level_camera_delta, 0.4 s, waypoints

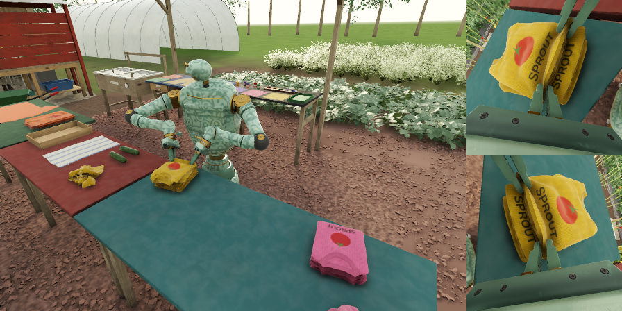R -372 701 1256, 17 73 -66, -39 -57 -72, 11. L -250 701 1213, -56 72 -41, 15 57 80, 7. Base. Camera 786, -1 48 88, 100 2 0

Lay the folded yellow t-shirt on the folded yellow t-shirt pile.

R500493499505499500517 L500496501507500497515 B500500500
